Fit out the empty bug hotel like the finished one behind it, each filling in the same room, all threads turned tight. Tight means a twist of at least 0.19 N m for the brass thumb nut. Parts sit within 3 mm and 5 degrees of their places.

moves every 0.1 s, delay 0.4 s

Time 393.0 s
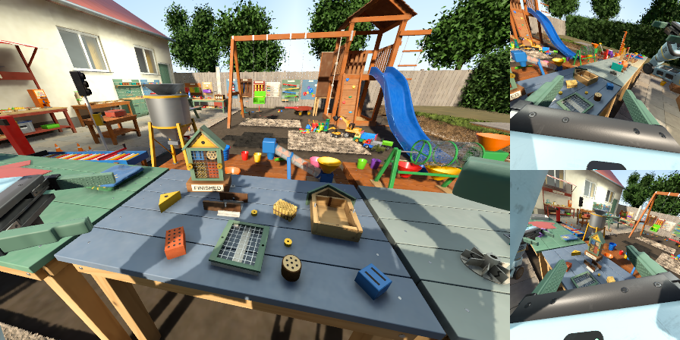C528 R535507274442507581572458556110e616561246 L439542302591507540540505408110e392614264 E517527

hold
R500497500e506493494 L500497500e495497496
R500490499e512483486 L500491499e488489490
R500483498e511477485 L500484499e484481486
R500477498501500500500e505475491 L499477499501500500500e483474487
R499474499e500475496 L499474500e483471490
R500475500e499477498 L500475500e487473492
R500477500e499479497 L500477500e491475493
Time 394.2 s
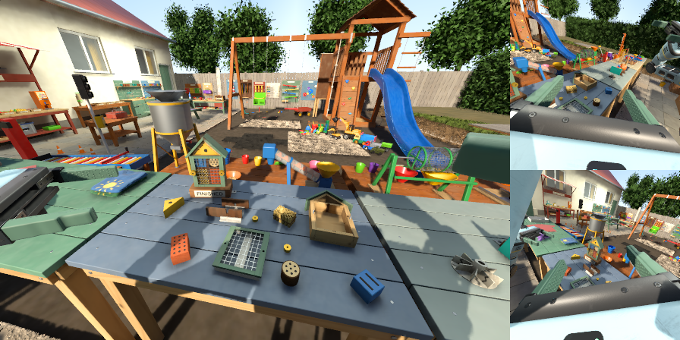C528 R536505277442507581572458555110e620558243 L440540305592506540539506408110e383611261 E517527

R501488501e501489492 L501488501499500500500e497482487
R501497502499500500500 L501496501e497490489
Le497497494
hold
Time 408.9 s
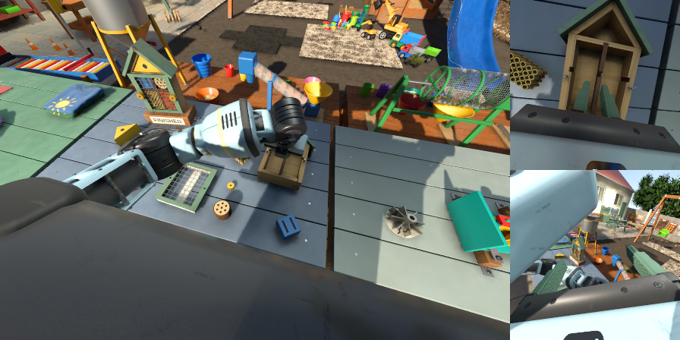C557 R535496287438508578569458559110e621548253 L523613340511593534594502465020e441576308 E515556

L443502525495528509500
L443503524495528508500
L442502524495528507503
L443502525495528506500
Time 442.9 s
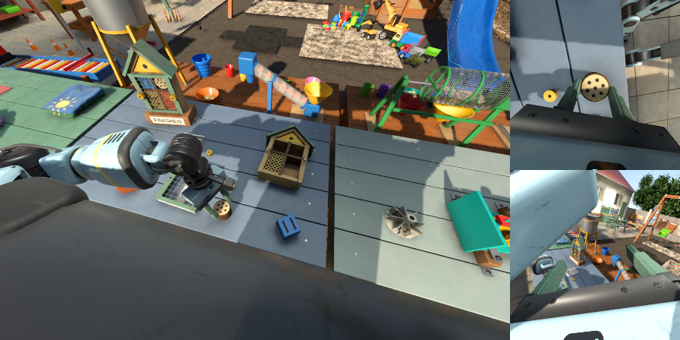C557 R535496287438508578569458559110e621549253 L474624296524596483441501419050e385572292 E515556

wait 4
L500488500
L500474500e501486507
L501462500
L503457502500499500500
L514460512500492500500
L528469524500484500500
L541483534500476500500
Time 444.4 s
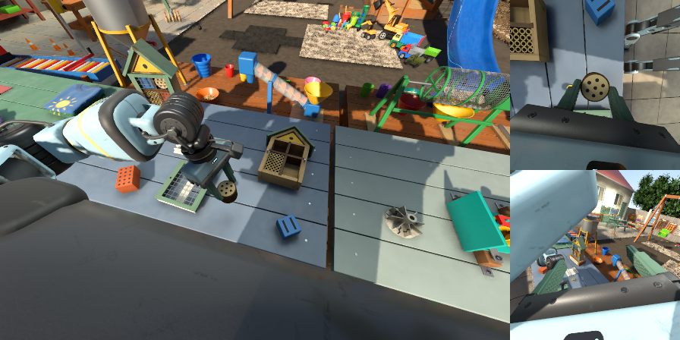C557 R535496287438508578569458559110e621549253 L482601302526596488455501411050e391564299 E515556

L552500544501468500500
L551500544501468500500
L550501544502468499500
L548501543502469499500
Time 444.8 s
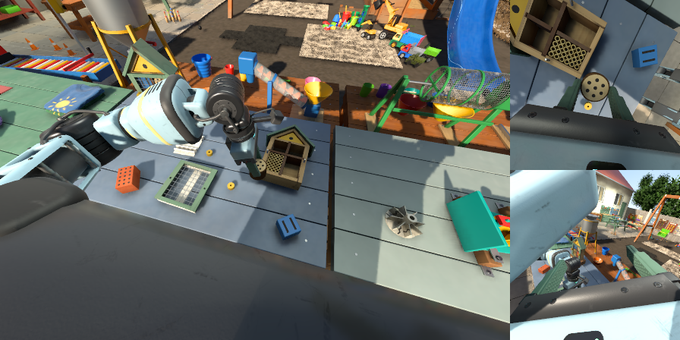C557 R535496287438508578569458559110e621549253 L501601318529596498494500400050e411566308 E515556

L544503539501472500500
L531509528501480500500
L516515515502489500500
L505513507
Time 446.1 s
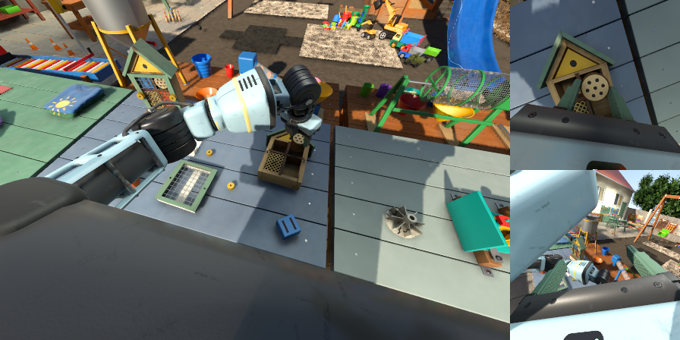C557 R535496287438508578569458559110e621549253 L537606349522595520566500425050e453564311 E515556

L499507500
L500508500
L500512500
L500516500
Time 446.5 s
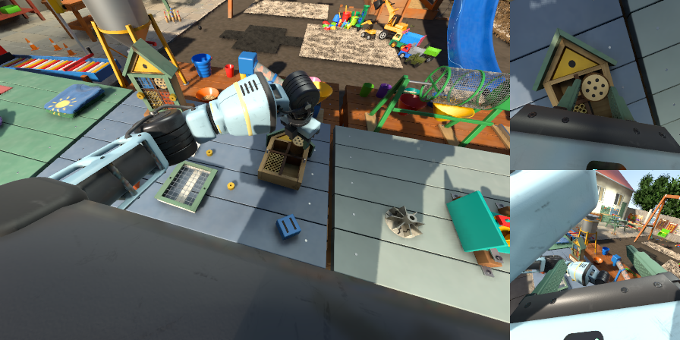C557 R535496287438508578569458559110e621549253 L537609350522595520566500425050e453565310 E515556

L500516500
L500512500
L500506500
hold
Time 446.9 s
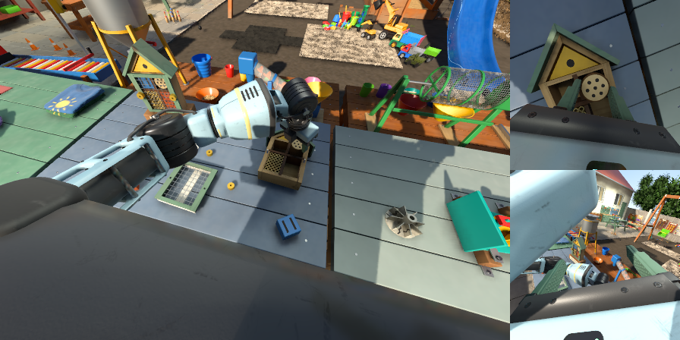C557 R535496287438508578569458559110e621549253 L537613350522595520566500425050e453567310 E515556

hold
L500500499499500500510
L500500499500500500508
L500500500500500500500
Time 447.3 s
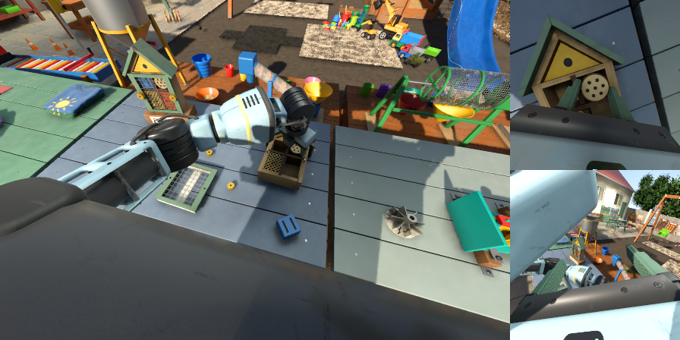C557 R535496287438508578569458559110e621549253 L537618350522595520566501425050e453569309 E515556

hold
hold
hold
L498487500
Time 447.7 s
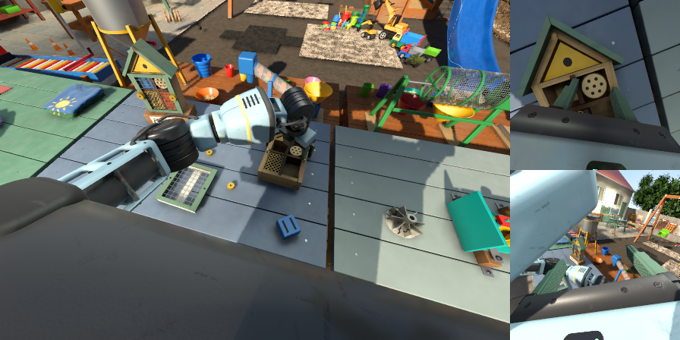C557 R535496287438508578569458559110e621549253 L537618350522595520566500425058e453569309 E515556

L494476499501502501500
L476476496503509503500
L457485492504516506503
L443493491505520508500
L439498490505522509500
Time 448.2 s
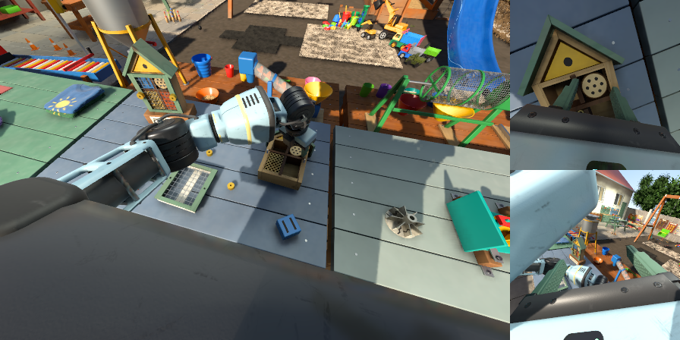C557 R535496287438508578569458559110e621549253 L536616349522595520566500425058e453569309 E515556

L437502489505522510500
L437503488504522510500
L437502488504523510500
L437502489504523510500
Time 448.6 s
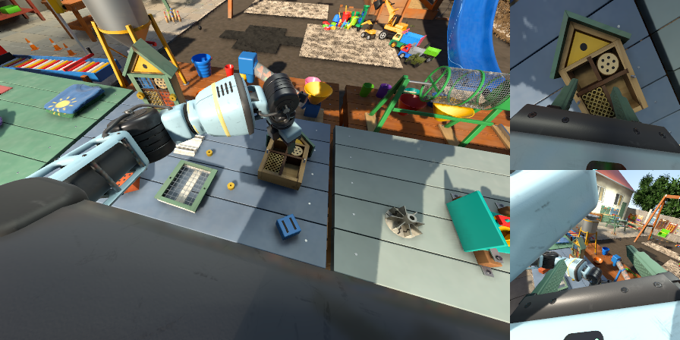C557 R535496287438508578569458559110e621549253 L521609347519596522549510414061e437566312 E515556

L437502488503523510503
L436502488503523510500
L437501489503523510500e448484474
L437501489502523510500e449482470
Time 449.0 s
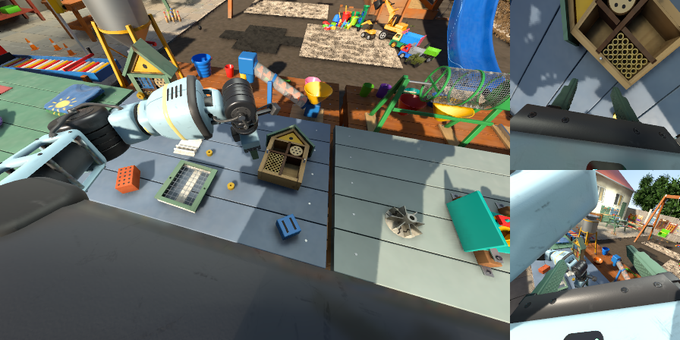C557 R535496287438508578569458559110e621549253 L494609342513596524517522404061e413563310 E515556

L438501489502522510500
L439502489502522510500
L439501490502523510503
L438501489501523510500
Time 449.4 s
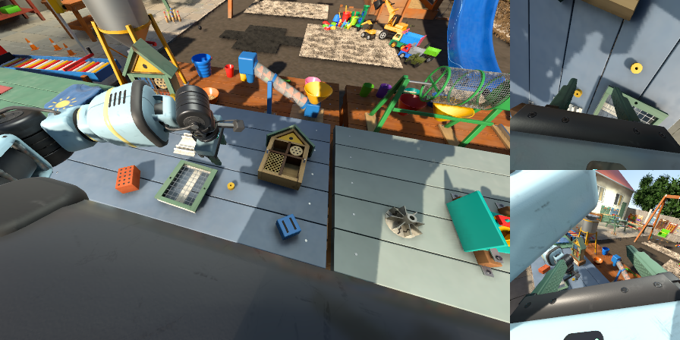C557 R535496287438508578569458559110e621549253 L467610337507596526480527406064e389558300 E515556

L438501489501522511500
L439500489501522511500
L438500489501522511500
L439501489500522511500
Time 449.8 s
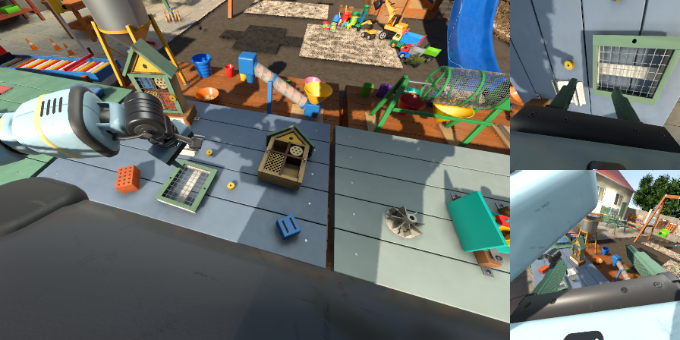C557 R535496287438508578569458559110e621549253 L444610333503596528451525417064e370551284 E515556

L443501491500521510503
L451501492500518509500
L464500494500513507500e494492474
L476500496499509505500
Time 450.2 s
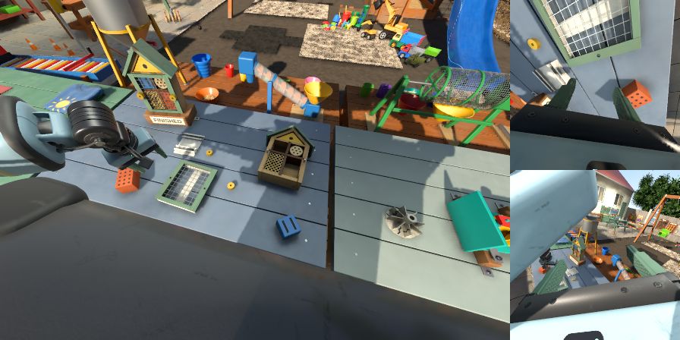C557 R535496287438508578569458559110e621549253 L414610328496595530420515441067e357544264 E515556

L486500498499506503500
L490501498500503502500
L494500499500502501500
hold
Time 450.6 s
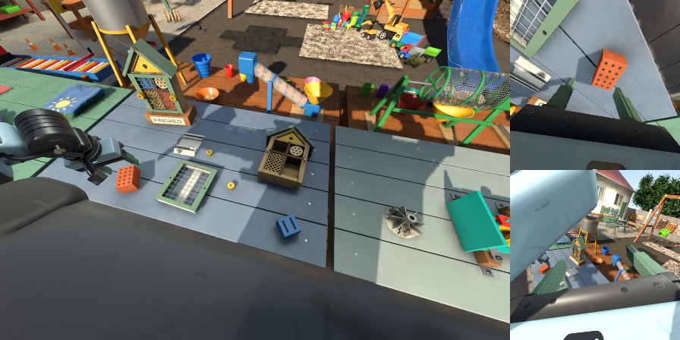C557 R535496287438508578569458559110e621549253 L393611324491595531407503464070e353537248 E515556

hold
hold
L500514501
L500527501
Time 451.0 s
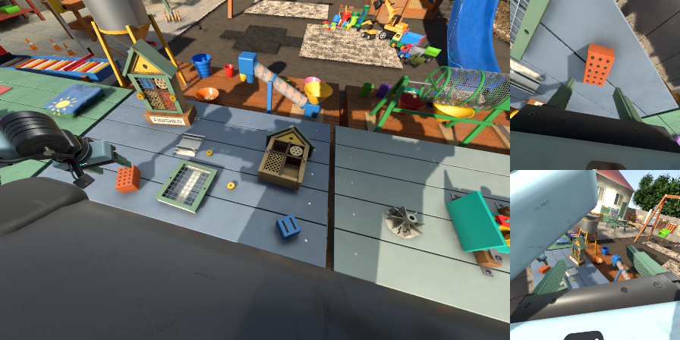C557 R535496287438508578569458559110e621549253 L388611323490595531405500470070e352536245 E515556

L500527500
L501518500
L500514499
L500511500
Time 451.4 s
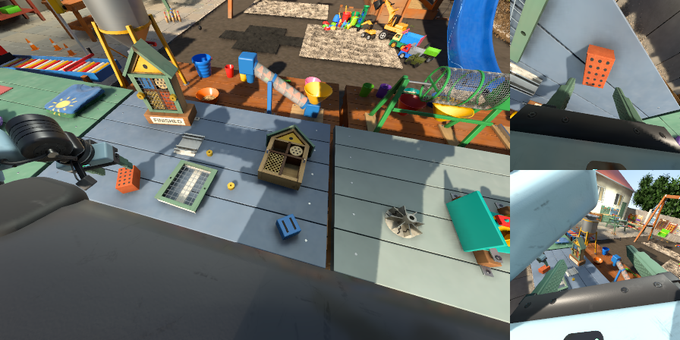C557 R535496287438508578569458559110e621549253 L388613323490595531404500471070e353537246 E515556

L500507500
hold
hold
hold
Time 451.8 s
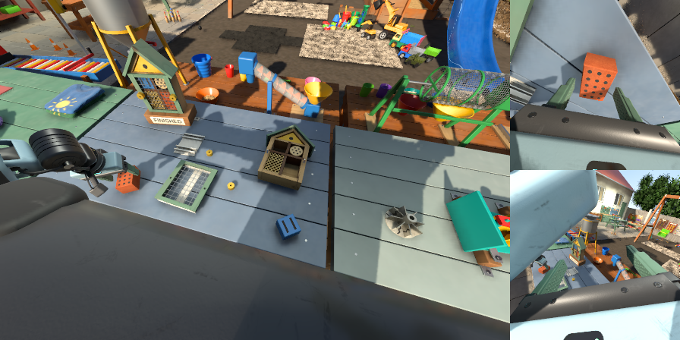C557 R535496287438508578569458559110e621549253 L388623323490595531404500471070e353538249 E515556

hold
L500500500501500500470
hold
L500500500500500500500
L500500500
hold
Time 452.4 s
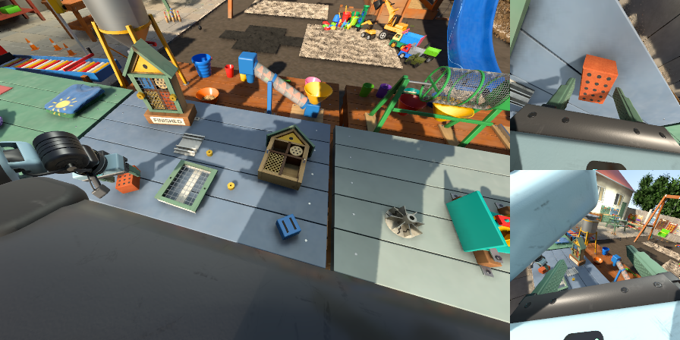C557 R535496287438508578569458559110e621549253 L388624323490595531404500471070e353538250 E515556

hold
L500488500
L500475500
L500464501
L502458501
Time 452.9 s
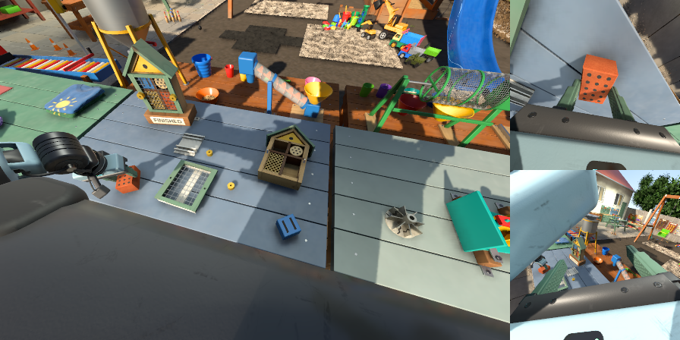C557 R535496287438508578569458559110e621549253 L388624323490594532404500471051e353538250 E515556

L514458501500502500500
L527465502500504500500
L545479503500506500500
L557493503500507500500
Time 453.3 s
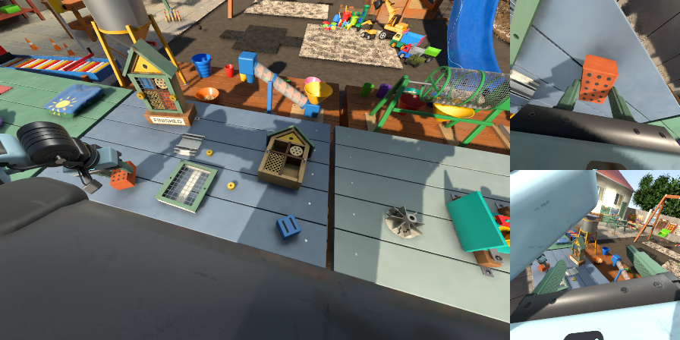C557 R535496287438508578569458559110e621549253 L388615323490594531404500470051e353536246 E515556

L562499503500508500500
L563500503500508500500
L562500504500508500500e524519553
L563500503500508500500e530517554
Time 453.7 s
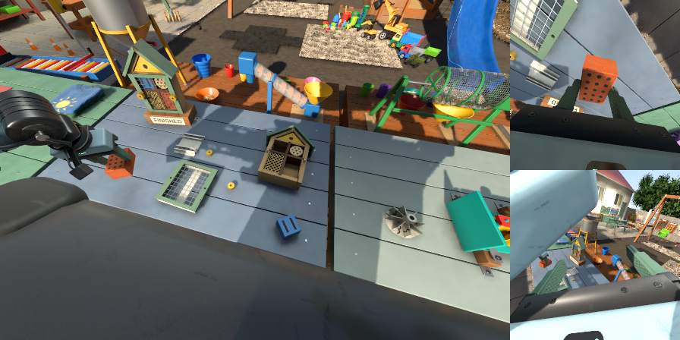C557 R535496287438508578569458559110e621549253 L399601324492594532403500475051e353537250 E515556

L562499504501508500500e535515552
L562500503500508499500
L562499503500508499500
L563499503500508500500
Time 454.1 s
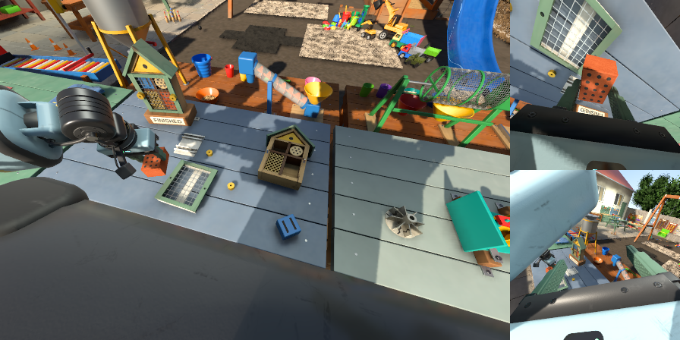C557 R535496287438508578569458559110e621549253 L426601325495595532401500487051e361545271 E515556

L563499503501508500500
L563499503500508500500e555506534
L563499503500508499500e556504529
L563499503500508499500e556503524
